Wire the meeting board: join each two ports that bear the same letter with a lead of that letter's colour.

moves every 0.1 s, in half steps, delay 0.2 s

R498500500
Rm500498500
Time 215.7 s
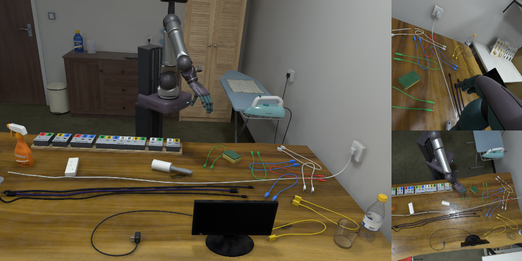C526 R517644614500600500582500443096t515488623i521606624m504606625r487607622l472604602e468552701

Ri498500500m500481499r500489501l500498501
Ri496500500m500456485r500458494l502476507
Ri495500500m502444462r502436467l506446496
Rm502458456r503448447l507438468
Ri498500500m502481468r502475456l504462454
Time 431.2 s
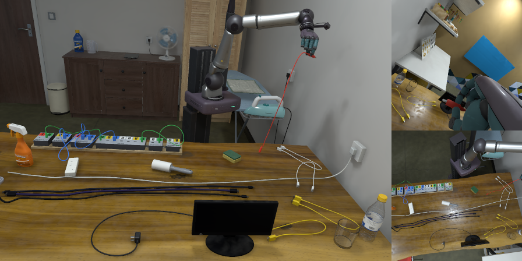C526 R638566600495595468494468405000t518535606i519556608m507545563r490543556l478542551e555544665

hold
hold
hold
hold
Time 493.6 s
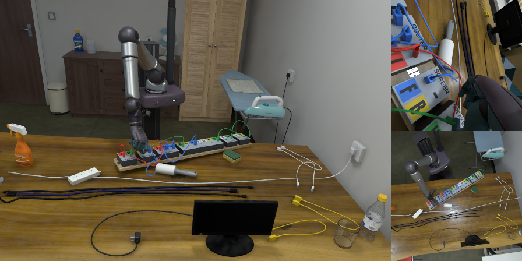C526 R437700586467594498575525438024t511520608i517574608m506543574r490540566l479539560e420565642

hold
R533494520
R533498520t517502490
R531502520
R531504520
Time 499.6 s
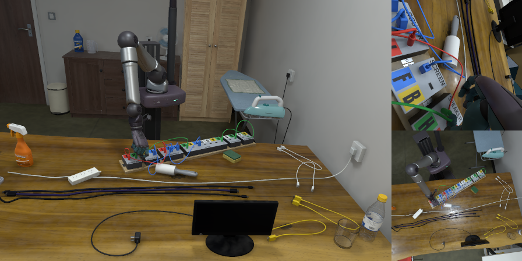C526 R438706587466594500574526438024t520520605i517574608m506543574r490540566l479539560e418570638

hold
Rt498499501i499501501
Rt499497506i499506508
Rt498489515i498517516
Rt498477517i499526514
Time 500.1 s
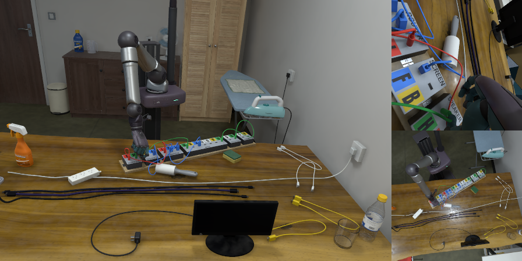C526 R438706587466594500574526438025t519520607i516576610m506543574r490540566l479539560e419570638

Rt496468513
Rt495469506i501512501
R488516505t498476500i501505500
hold
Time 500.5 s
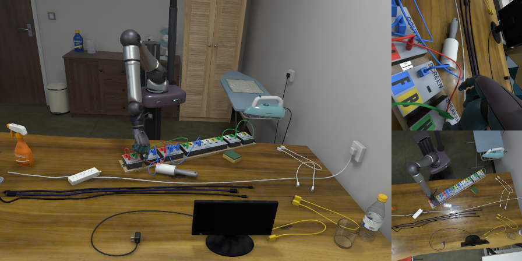C526 R438706587466594500574527438064t516494624i515603624m506543574r490540566l479539560e420570638

Ri500501500
R502490502
R502472502
R500454502
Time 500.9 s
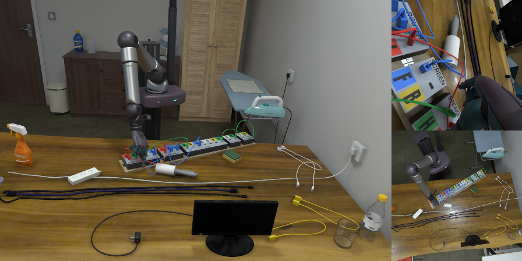C526 R438706587466594500574526438072t515487623i515605624m506543574r490540566l479539560e418570638

R500444502
R500442502
R500442502
R500450502
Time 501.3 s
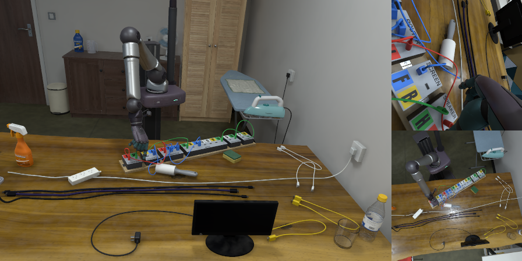C526 R438698587467594500574526438072t515487623i515605624m506543574r490540566l479539560e422564643

R500468502
hold
hold
hold
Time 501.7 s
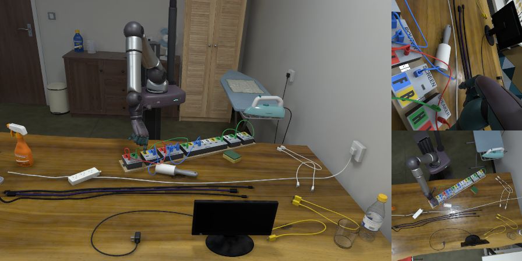C526 R438691587467594500574526438072t515487623i515605624m506543574r490540566l479539560e425560647

hold
hold
R498498502
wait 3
R504470502
R514440503504502498500
R545412510512502493500
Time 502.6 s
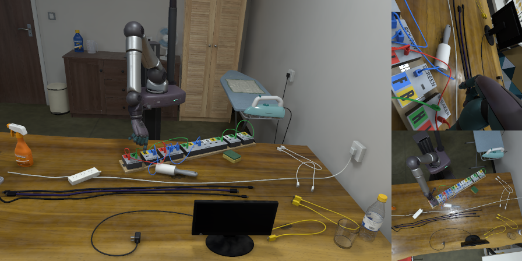C526 R438690587467594500574526438072t515487623i515605624m506543574r490540566l479539560e425559648

R577408514518504491500
R611426520522508495500
R633450523522510499500
R648472526518512501500
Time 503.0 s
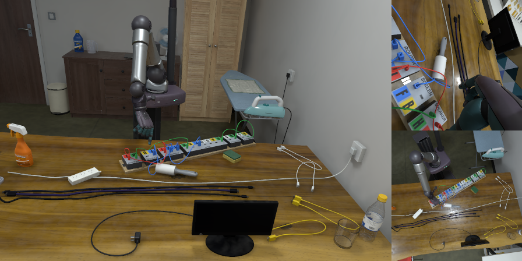C526 R452675590470595511573530438072t515487623i515605624m506543574r490540566l479539560e437551655

R650484526512512503500
R650490528508514506500
R650494530504514506500
R650496530500516506500
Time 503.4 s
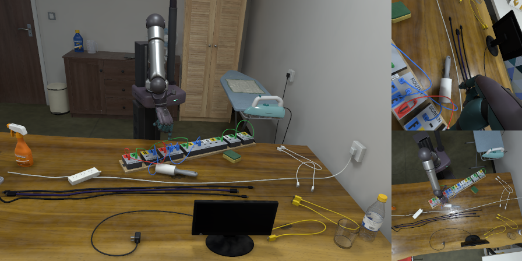C526 R475672594470593520568536436072t515487623i515605624m506543574r490540566l479539560e455549657

R650498530496516504500
R650500530492516502500
R650500530488516501500
R650502532484516497500
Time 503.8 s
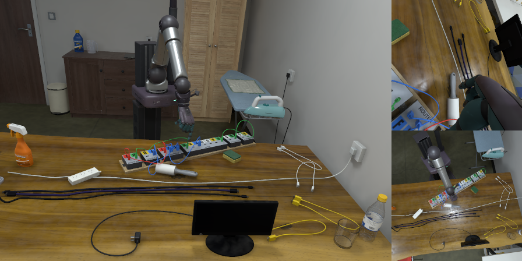C526 R502671599469592522561537430072t515487623i515605624m506543574r490540566l479539560e472551661

R650506532482516493500
R648510532479518487500
R642514532479516483500
R620516528481514481500
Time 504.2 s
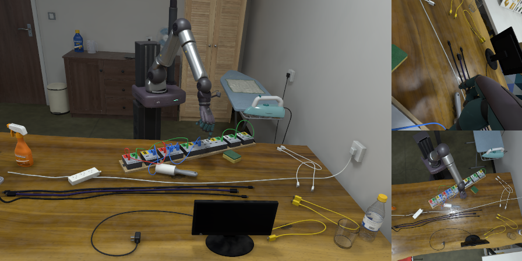C526 R529673604473595515554528420072t515487623i515605624m506543574r490540566l479539560e489554669

R593518523483510481500
R553512513
R522506507
hold
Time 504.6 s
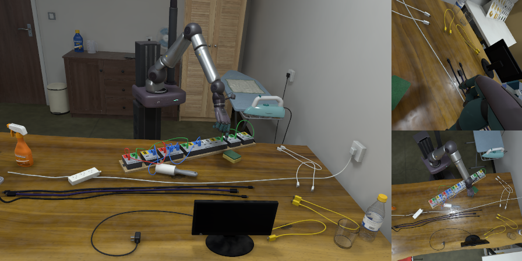C526 R548676607484598507550514415072t515487623i515605624m506543574r490540566l479539560e501559677

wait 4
R496498500
R494498500
hold
R496498500
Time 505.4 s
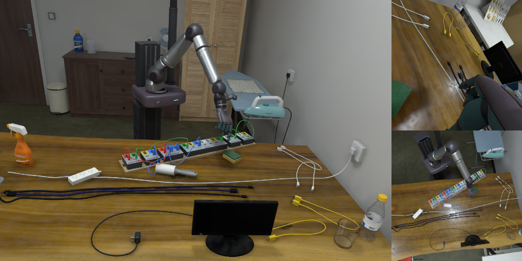C526 R548676607484599506550513415072t515487623i515605624m506543574r490540566l479539560e501560677

hold
hold
B497500500
B486499500
B471497500
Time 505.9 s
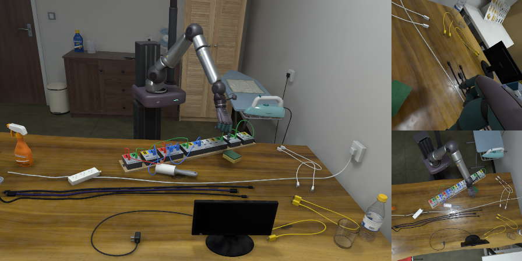C526 R548676608484599506550514415072t515487623i515605624m506543574r490540566l479539560e501560677

B457495500
B446494500
B440494500
B440495500
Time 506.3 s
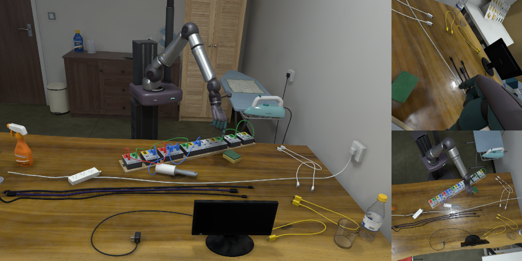C526 R536676623485599506550513415072t515487623i515605624m506543574r490540566l479539560e491559691

B444495500
B451495500
B462496500
B476498500
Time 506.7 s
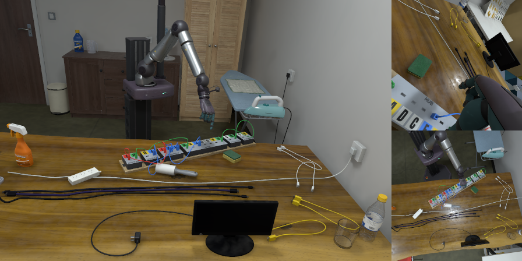C526 R524676641484599506550513415072t515487623i515605624m506543574r490540566l479539560e477560710

hold
hold
hold
hold
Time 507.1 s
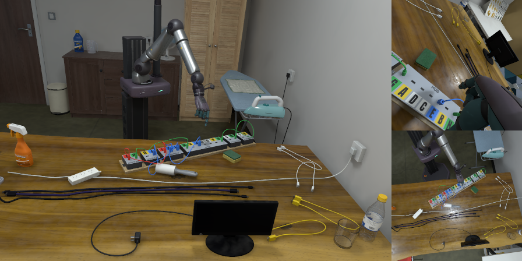C526 R521676646485599506550513415072t515487623i515605624m506543574r490540566l479539560e474560715

hold
hold
hold
hold
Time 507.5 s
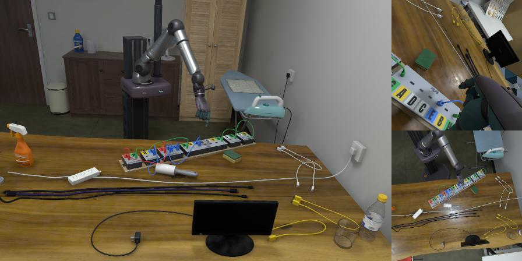C526 R521676645484599506550513415072t515487623i515605624m506543574r490540566l479539560e474560715

R532534506493504486500
R563570513489506475500
R569596514489506473500
R547592510493504480500
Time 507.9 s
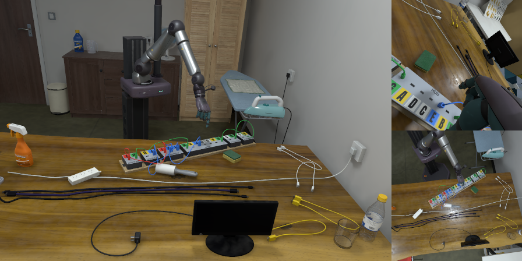C526 R526681646491600504549508413072t515487623i515605624m506543574r490540566l479539560e479563716

R520562503495504488500
R504530502498502494500
hold
hold
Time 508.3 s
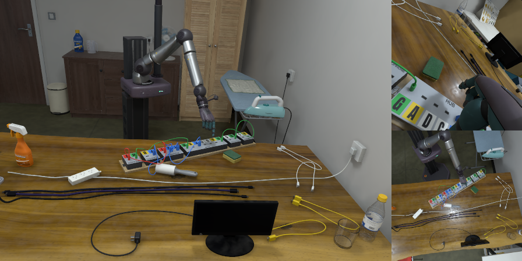C526 R533694647500600500548500412072t515487623i515605624m506543574r490540566l479539560e488573717

R498498500
hold
hold
R498498500
R500498500
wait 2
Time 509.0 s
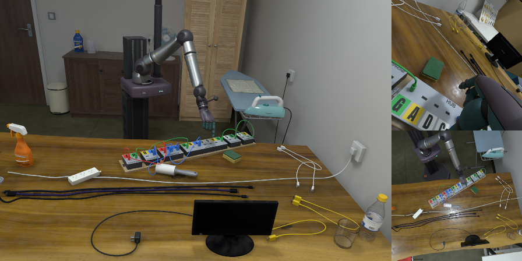C526 R533694647500600500548500412072t515487623i515605624m506543574r490540566l479539560e488573717

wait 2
Rt500498499i501504498m500501505r500500501
Rt500490495i502513493m499511522r499501514l501499505
Rt499482490i504517490m498545540r497525542l499507530
Rt499480486i505517488m498577530r495565545l494541545
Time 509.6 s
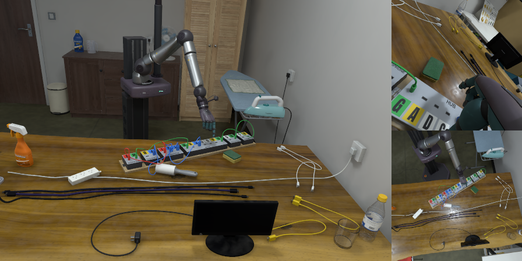C526 R533694647500600500548500412078t515484621i516609622m506545581r490540569l479538561e488573717

Rt499485488i504514489m499576510r499582525l488578525
Rt498493493l490575498
hold
Rt501499499r500514492l502515488
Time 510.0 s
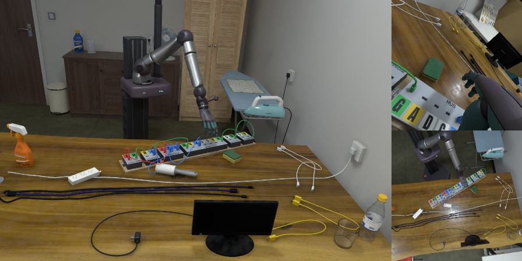C526 R533694647500600500548500412096t514464607i521629608m504626610r487617612l469607599e488573717

R496500500t502503503i500493505m500494505r500500502l504500501
R496512500t502511509i500488509m500489509r500499503l503499501
R496530500t501512509i500494504m500497501r500496504
R498550500t500501501i500497503m500497503r500497503l501497503
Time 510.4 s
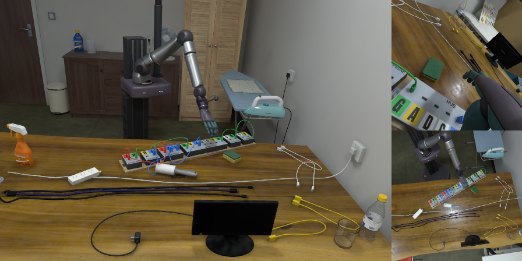C526 R533694647500600500548500412096t515467610i521624612m504625613r488625610l471619591e488574717

R498566500t500499500i500497502m500497503r500496503
R498574500t500499499i500497503m500496504r500496503
R496574500t500502501m500496502l500499501
R496568500t500503502
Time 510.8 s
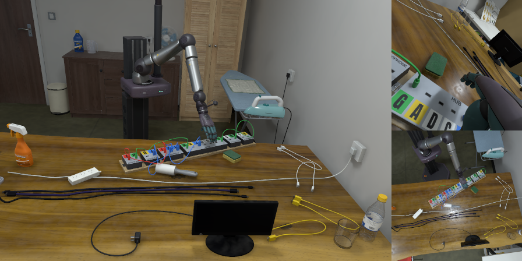C526 R533705646500600500548500412096t515471614i521619616m504620617r488620613l472616593e493581715

R496560502
R498544502t500509504i500493503m500496501
R498528502t501526509i499485506m500492503
R498512500t500499499i500501499m500501500
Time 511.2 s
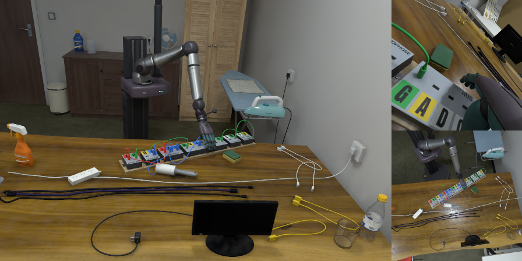C526 R533716647500600500548500412096t515476616i521617617m504618617r488619614l472616593e498590713

hold
R498500500t500485494
Rt500494497
Ri500501500
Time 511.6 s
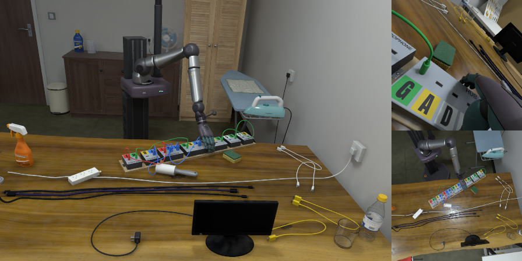C526 R533718647500600500548500412096t515476616i521618617m504618617r488619614l472616593e499592713

Rt500501500
hold
Rt500507505i500489507m500489507r500488507l500489509
Rt500511507i500487508
Rt500511506i500486507m500488506r500488506l500489508
Rt500508504i500492503m500488503r500488502l501490506
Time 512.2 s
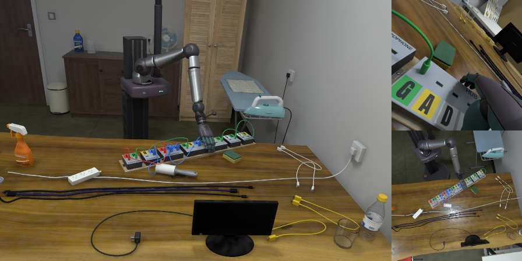C526 R533718647500600500548500412096t515478618i521614620m504614621r488614618l472611598e499592713

Rt500503501i500497501m500489501r500489501l501492505
Rm500488500r500488500l500499501
Rt500515504i500493502m500499500r500498501
Rt501538506i499481505m500494501r500499501l500503499
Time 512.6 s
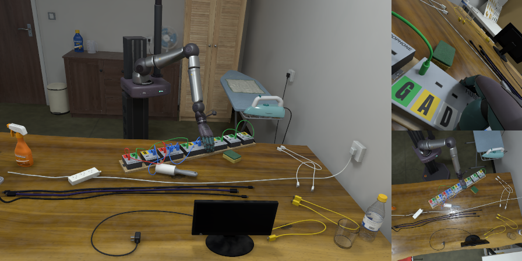C526 R533718646500600500548500412096t515483621i521609623m504601625r488601621l472601604e499592713

Rt502559501i499470505m500487501r500498501l500501500
Rt503563497i499467504m500482500r500490502l500497502
Rt503560497i499466505m501480500r500489502l500495503
Rl500496502
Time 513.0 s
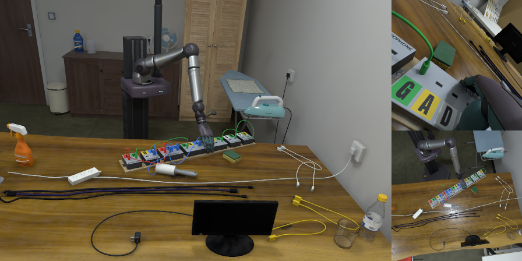C526 R533718647500600500548500412096t515491623i521607623m504603625r488603621l472603603e498591713

Rl500495503
Rl500496502
hold
Rt502559497l500494503
R494504500
R488502501500504500500
